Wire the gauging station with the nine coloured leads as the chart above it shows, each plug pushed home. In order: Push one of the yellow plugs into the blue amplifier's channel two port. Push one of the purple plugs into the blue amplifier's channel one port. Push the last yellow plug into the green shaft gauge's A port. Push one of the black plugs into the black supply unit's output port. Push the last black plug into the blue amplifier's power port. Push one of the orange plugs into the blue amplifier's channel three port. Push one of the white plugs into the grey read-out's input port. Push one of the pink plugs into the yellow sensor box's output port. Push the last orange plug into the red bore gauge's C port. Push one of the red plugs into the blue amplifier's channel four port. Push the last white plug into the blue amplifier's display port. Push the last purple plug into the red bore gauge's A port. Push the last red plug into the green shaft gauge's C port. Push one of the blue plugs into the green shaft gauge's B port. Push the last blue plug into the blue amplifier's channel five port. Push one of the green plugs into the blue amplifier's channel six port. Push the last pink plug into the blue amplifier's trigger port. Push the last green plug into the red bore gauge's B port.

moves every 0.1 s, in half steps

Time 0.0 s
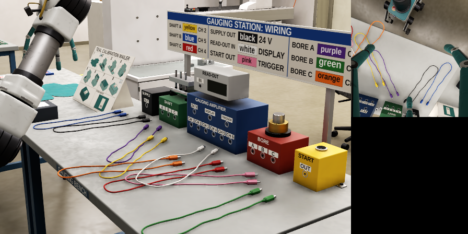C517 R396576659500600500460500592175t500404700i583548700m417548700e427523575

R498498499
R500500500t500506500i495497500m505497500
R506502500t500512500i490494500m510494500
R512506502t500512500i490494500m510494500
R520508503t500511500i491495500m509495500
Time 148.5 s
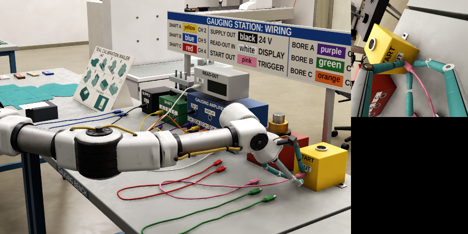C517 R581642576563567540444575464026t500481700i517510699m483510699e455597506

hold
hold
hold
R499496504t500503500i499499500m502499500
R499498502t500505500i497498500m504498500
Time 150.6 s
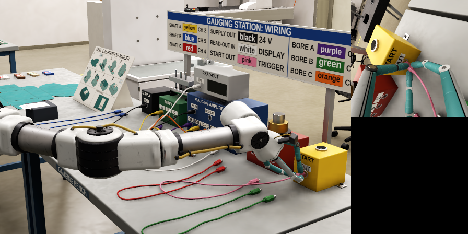C517 R582641576563566540444575464008t500492697i510505699m489506699e455597507

R500496506i464483481m537481480
R502496507
R505496510t500519493
R510496514t500518493i463483480m538481480
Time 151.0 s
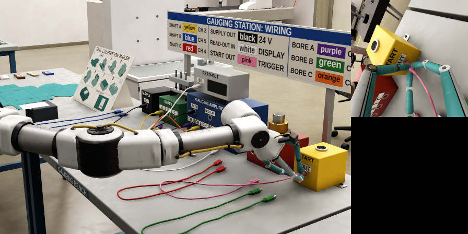C517 R582641576563567540444575464007t500494696i510506699m490507699e456597508

R515496518
R520496521t500516494m537481481
Rt500515494i464482481m536481481
R504498512
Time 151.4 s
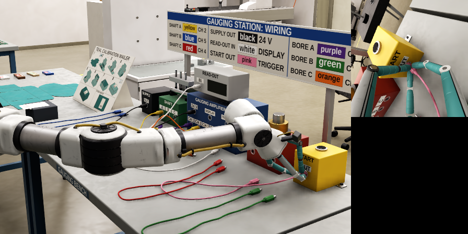C517 R584640577563567540444574464006t500498694i510507699m490508699e457597511

R493500502t500515493i466479481m534478481
R490500499
hold
Rt500517493i466482482m534481482
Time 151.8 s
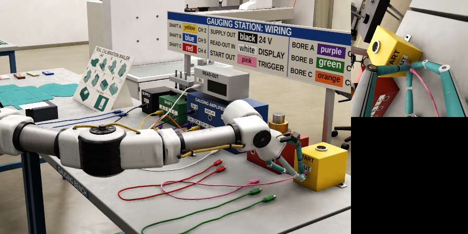C517 R584641577563566540444575464005t500496695i510505699m490505699e457597509

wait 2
Rt500509496i482491492m518491492
R493498502t500499500i499500500m500500501
Ri501500500m499500500
Rt500499500i501501500m499501500
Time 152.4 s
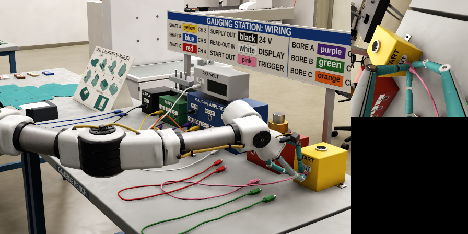C517 R583641577563566540444575464010t500494695i513506700m488506700e456597509

Rt500499500i501501499m499501499
Rt500498500m498502500
Rt500487502i508506500m492505500
Rt500477503i512509500m489507500
Rt500482503i510507500
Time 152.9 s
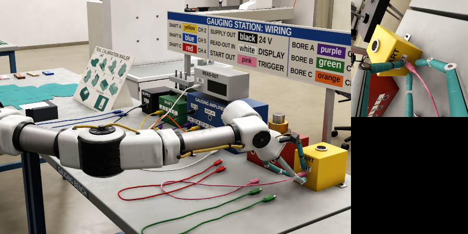C517 R583641577563567540444575463035t500479697i522513699m479512699e456597509

Rt500492502i504503500m495503500
Rt500493503
Rt500492503
Rt500490503
R499494504t500489503
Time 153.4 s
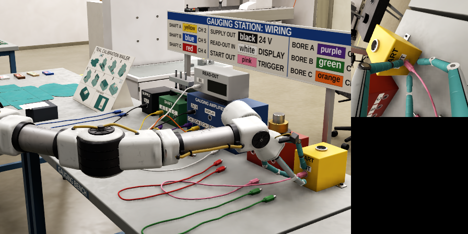C517 R582641577563567540444575463040t500477698i524514699m476514699e456597508

R496488501t500488503
R491478497t500487503
R481462494500502500500
R465442491499506502500t500488502
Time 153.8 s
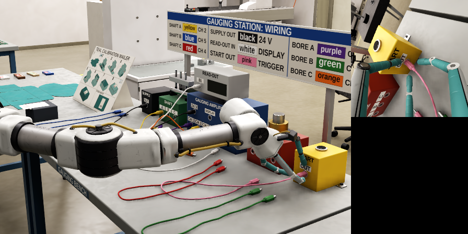C517 R581638576563567540444575464045t500469701i524514699m476514699e455596507

R441440499499512504500t500491501
R413450522498518506500t500499499
R392470546499524508500t500507498
R381486572499526510500t500508498
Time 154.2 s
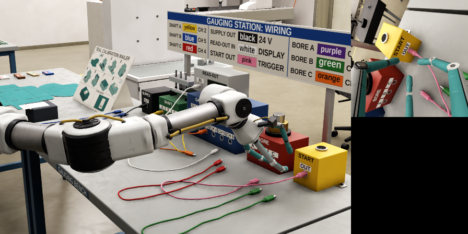C517 R568631579565569533439573469046t500468700i524514699m476514699e451590501

R382494589499526510500t500506499e499466504
R381498597497526509500e511466523
R384500603497526509500e520466536
R385500605497526509500e528470549
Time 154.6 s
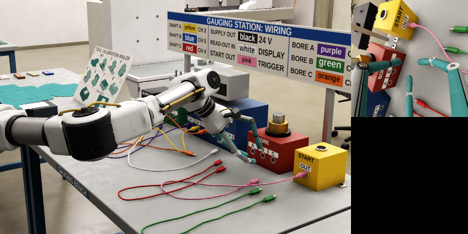C517 R549632594565572523431569478043t500472699i524514699m476514699e451585502

R387502606499526510500e532468561
R387500606499526510500e536464575
R389498606499526510500
R388500608497524509500
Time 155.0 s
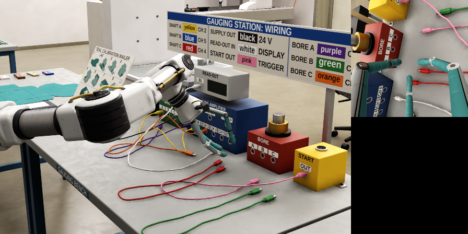C517 R531633610564576514425566488043t500472699i524514699m476514699e457579513

R390502609497524509500
R388502608497526509500
R390500609499526510500e529470628
R392502610499526510500e522468636
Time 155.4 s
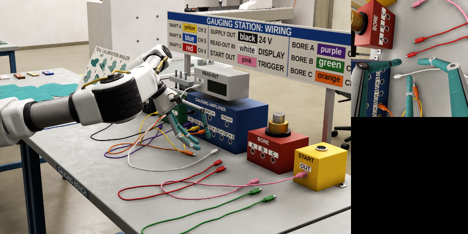C517 R514634626561579504421561498043t500472699i524514699m476514699e462574532

R408508600499526508500e516478630
R434520585497526508500
R465528560497524508500
R491526533497520508500
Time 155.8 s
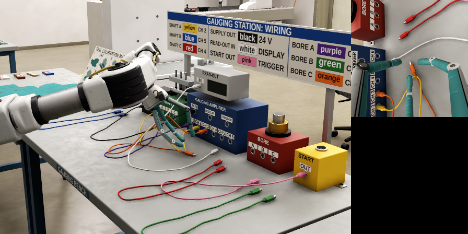C517 R504636638558581495419558508043t500472699i524514699m476514699e464571553

R503518511500514506500
R504508501
hold
hold
hold
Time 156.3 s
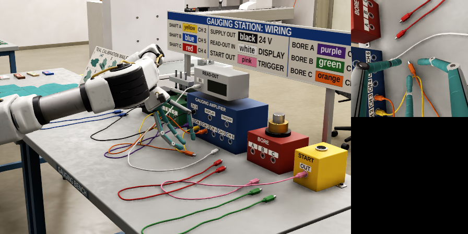C517 R504639639555583492418556513043t500472699i524514699m476514699e465572556

hold
R499498502
R499500502
hold
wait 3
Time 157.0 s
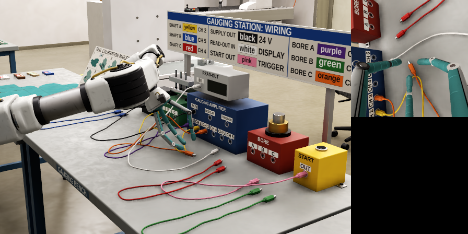C517 R504639639556583492418556513043t500472699i524514699m476514699e465573557

R500506506498512499500t500504500i497498500m504498500
R504516514498522499500
R506528521498532499500t500504500i497498500m504498500
R508534521499534497500t500504500i497498500m504498500
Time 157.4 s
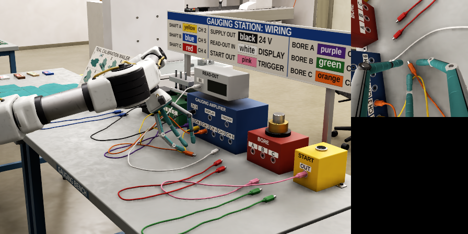C517 R505642641554583485420556522034t500477699i521512699m480511699e465574562

R506540521501534498500t500504500i497498500m504498500
R505542516501530498500t500504500i497498500m504498500
R504536514500522500500t500504500i497498500m504498500
R502528507t500504500i497498500m504498500
